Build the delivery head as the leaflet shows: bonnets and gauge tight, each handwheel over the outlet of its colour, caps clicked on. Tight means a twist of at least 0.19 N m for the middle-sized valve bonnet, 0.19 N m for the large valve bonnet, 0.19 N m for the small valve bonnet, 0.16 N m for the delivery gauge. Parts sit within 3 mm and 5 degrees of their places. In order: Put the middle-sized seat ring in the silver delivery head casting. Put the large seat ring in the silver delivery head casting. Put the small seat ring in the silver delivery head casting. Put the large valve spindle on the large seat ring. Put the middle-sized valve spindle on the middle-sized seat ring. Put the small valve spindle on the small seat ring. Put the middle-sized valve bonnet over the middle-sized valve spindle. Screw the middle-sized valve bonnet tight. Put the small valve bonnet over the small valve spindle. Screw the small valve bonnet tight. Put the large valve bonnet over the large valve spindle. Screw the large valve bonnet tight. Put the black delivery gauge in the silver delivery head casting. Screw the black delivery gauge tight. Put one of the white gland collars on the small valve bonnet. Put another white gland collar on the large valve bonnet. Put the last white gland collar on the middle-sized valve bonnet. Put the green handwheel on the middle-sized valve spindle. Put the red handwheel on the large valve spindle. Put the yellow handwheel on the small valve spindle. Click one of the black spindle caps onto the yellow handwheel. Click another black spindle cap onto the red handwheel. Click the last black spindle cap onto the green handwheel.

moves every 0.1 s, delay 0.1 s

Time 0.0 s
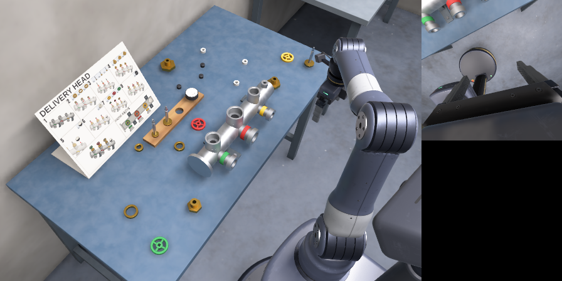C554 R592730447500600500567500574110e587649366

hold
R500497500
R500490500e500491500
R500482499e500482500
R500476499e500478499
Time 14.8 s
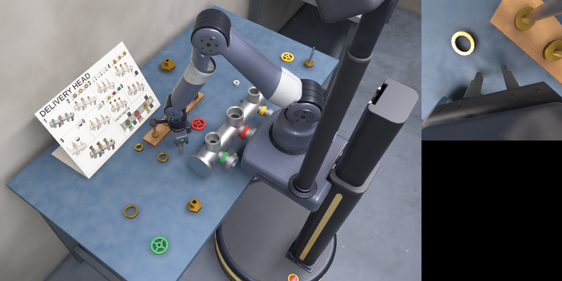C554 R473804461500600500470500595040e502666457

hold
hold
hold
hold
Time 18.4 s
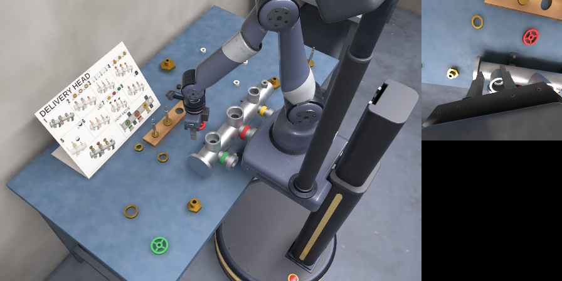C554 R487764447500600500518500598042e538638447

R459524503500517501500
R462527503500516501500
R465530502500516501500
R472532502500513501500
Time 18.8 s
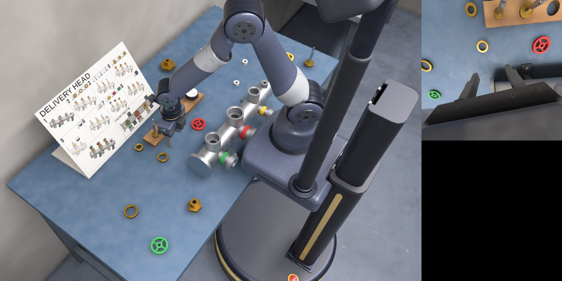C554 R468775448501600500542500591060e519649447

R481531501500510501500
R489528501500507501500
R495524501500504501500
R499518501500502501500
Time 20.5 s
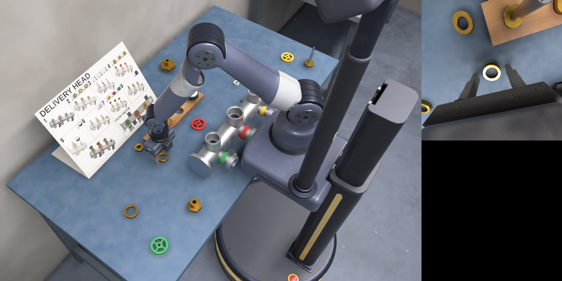C554 R458803448500600500558500581060e499670448

hold
hold
R501500500500500500460
R501500500500500500460
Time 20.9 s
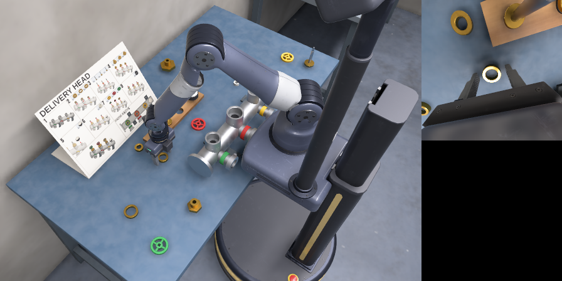C554 R458804448500600500558500581060e498671448

R501499500500500500460
R501499500500500500460
R501499500500500500460
hold
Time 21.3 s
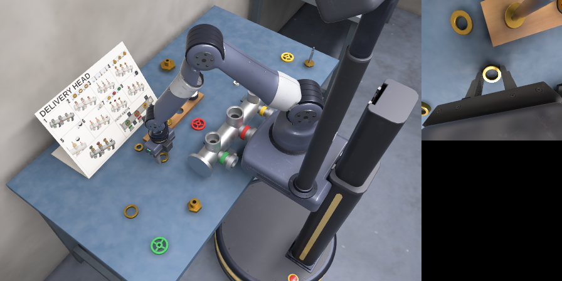C554 R458804448500600500558500581039e498671448

hold
hold
R502487501500499500500
R502473501500498500500
R505462500500496500500
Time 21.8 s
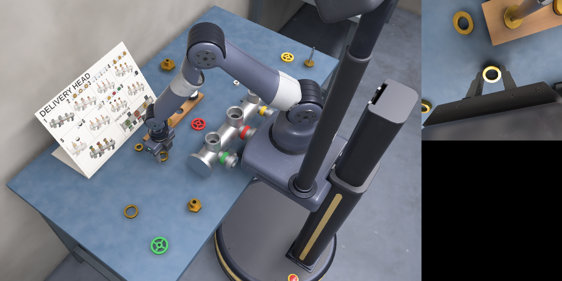C554 R458801448500600500557500582039e499670448

R510456500500493500500
R517455499500491500500
R523456499500491500500
R530460499500490500500
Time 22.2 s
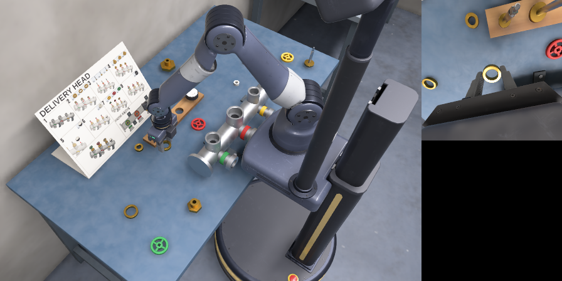C554 R463783448500600500548500588039e510656448

R535464499500489499500
R539469498500489499500
R542472498500489499500
R544475498500490500500
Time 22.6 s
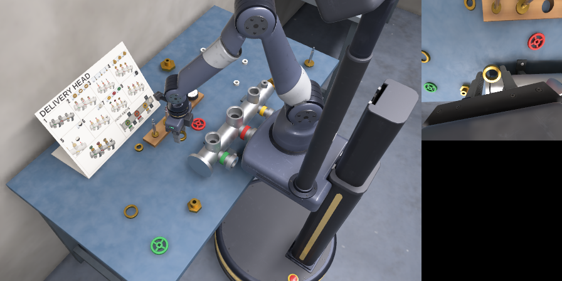C554 R479768447500600500533500594039e528643447

R545479498500491500500
R542484498500492499500
R538489499500493499500
R529498499500495499500
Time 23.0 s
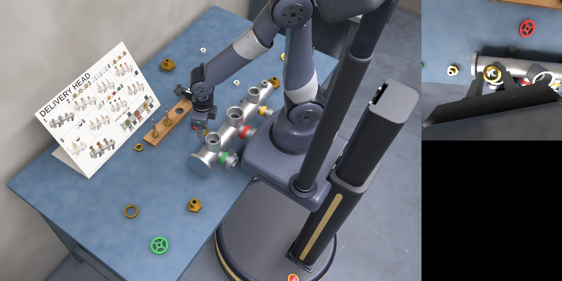C554 R497759446500600500520500598039e547635446

R521507499
R511511500500499500500
R504510501
R501506501
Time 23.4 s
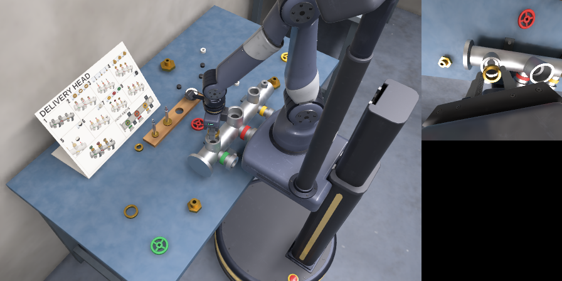C554 R504762446500600500517500599039e552634446

R500503500
hold
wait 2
R500500501
R500502500
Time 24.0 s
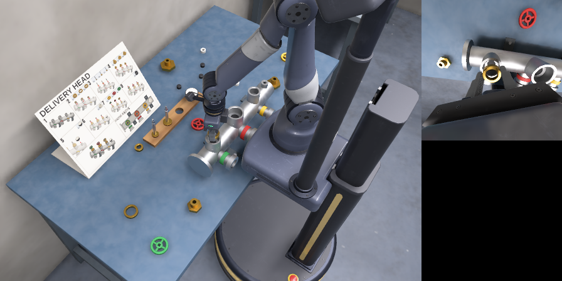C554 R504764446500600500517500599039e550634446

R500504499
R500505499
R501505500
R501504501
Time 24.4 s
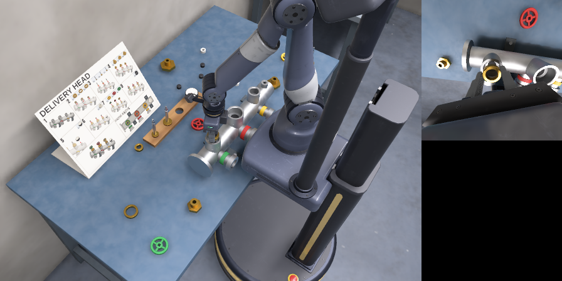C554 R504766446500600500517500599039e547635446

R501504501
R500504501
R500504500
R501504500
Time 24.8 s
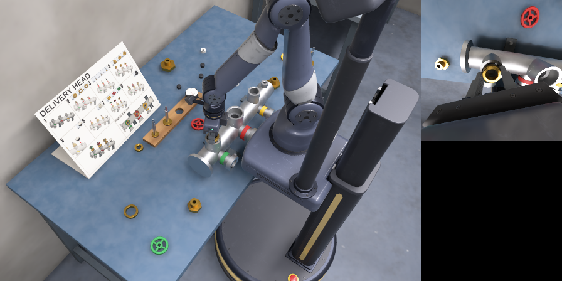C554 R504768446500600500517500599039e545636446

R501503500
hold
hold
R501500501499500500515
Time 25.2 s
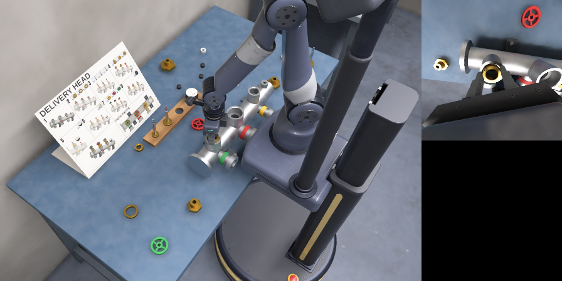C554 R504769446500600500517500599039e544636446

R501500501499500500514
hold
hold
hold
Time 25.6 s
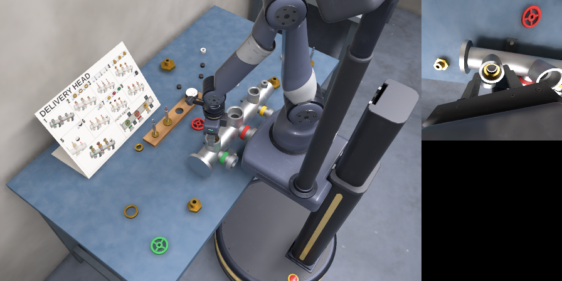C554 R504769446500600500517500599053e544636446

hold
R496489497
R490480493500500500516
R478484484
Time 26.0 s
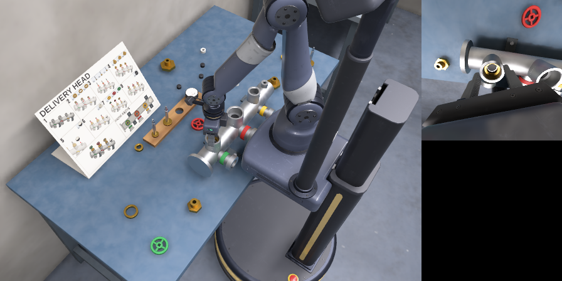C554 R503767445500600500517500599053e546636446

R466493475500499500500
R460501471500498500500
R460506470
R459509470
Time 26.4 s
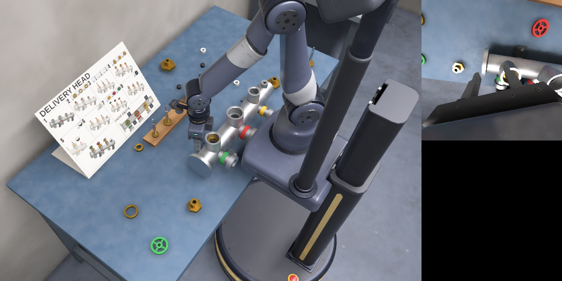C554 R488764434500600500515500599062e537639440

R460509471500499501500
R460510471499498501500
R460510471499498500500
R460511471
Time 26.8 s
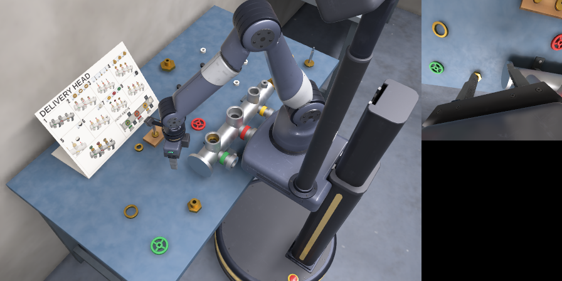C554 R472767422500600500514500599069e526645435

R460511470500498501500
R460512470
R462514471499499501500
R462518472499499501500
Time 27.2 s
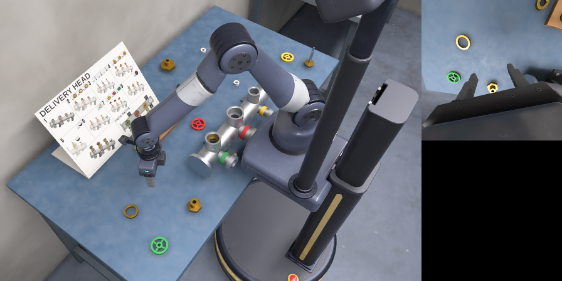C554 R455773408500600500511500599069e513656427

R464521474
R471525478500499501500
R477528483500498500500
R485528490
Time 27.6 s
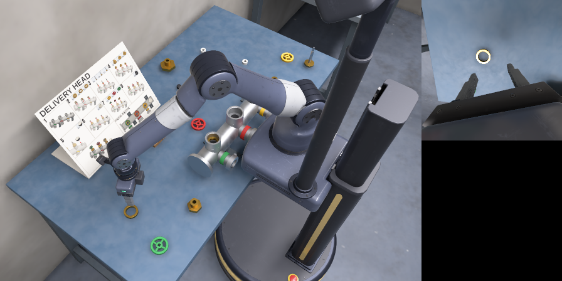C554 R439782397500600500510500600069e502672420

R493525495
R498519498499500501500
R500513499
R500506500
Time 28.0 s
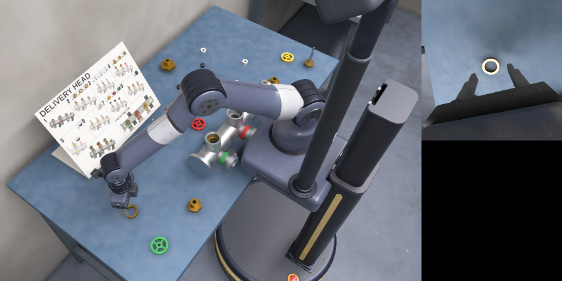C554 R435794393501600500509500600069e496683417

hold
hold
R502508499
R502516498
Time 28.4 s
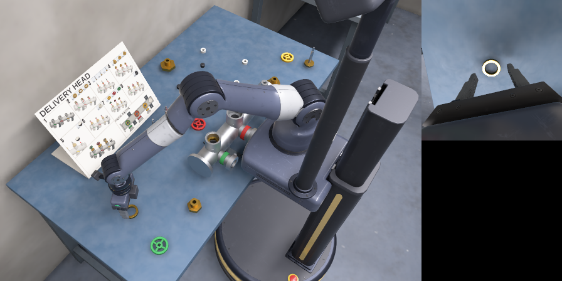C554 R435795393500600499509501600069e496683417

R502518498
R501515499
R501512500
R501508501
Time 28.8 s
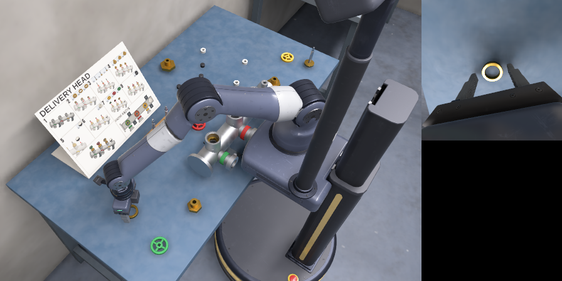C554 R435802393500600499509500600069e494688416

R501504501
hold
hold
R501498500500500501460
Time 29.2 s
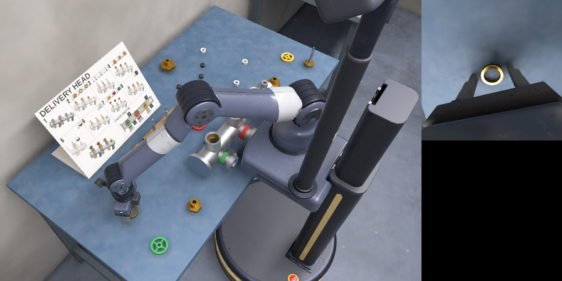C554 R435805393500600499509501600069e494690416

R501499500500500501460
R501499500500500500460
R501499500500500500460
R501499500500500500460
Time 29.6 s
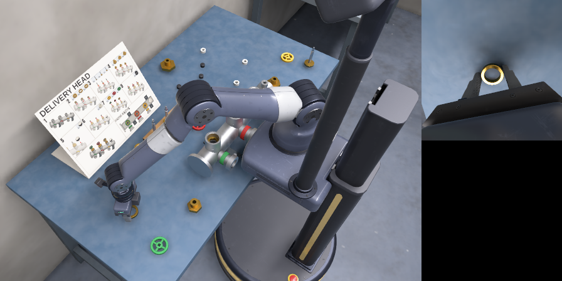C554 R435805393500600500509500600048e494689416

R501499500500500500490
R501497501500500500490
R503487504500500500490
R506475510500501500500
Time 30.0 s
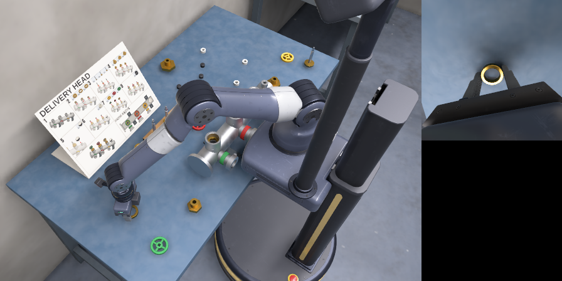C554 R435804393500600500509500600047e494689416

R512470522500503500500
R518471534500504500500
R522475541500504500500
R524478544500504500500
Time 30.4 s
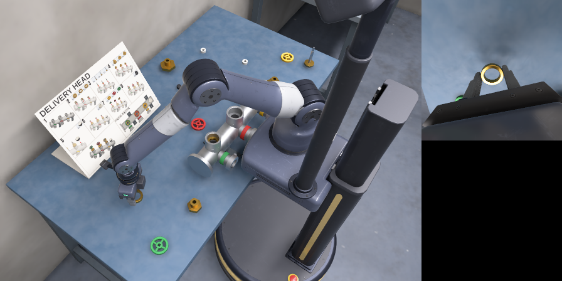C554 R441792404499600499513501599047e498677422

R525481545500505499500
R525481546500505499500
R526482545501506500500
R527483543501506500500
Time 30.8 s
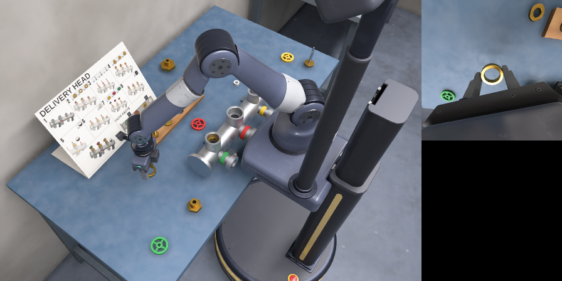C554 R451784424500600499520501598047e505663433

R530483541500506500500
R532483540500506499500
R535483538500506499500
R537483535501506500500
